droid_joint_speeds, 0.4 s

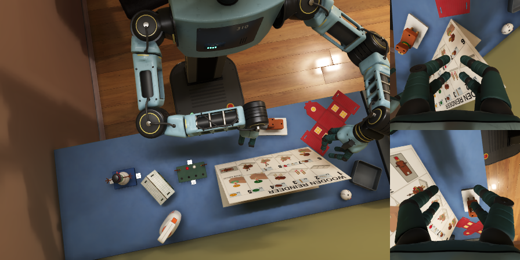R joints 73 14 -78 103 72 -97 -73, 397 39 887, 6 7 -100, -93 36 -4, 62, tips 19 -37 131, 19 41 132, -19 40 131, -19 -40 131. L joints 56 54 -35 98 -101 103 64, 516 285 971, 16 -22 -96, 86 51 3, 17, tips 18 17 131, 19 -16 131, -19 -17 131, -19 16 131. Torso joints 641. Base. Camera 529 -186 1869, -18 4 -98, 19 98 0

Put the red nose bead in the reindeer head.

[-0.20, 0.82, 0.15, 0.38, -0.07, 0.25, -0.07, 0.74, 0.000, 0.036, 0.000, 0.000, -0.034, 0.000, 0.000, -0.033, 0.000, 0.000, 0.033, 0.000, 0.00, 0.00, 0.00, 0.00, 0.00, 0.00, 0.00, 0.85, 0.000, 0.000, 0.000, 0.000, 0.000, 0.000, 0.000, 0.000, 0.000, 0.000, 0.000, 0.000, 0.000, 0.000, 0.000, 0.000]
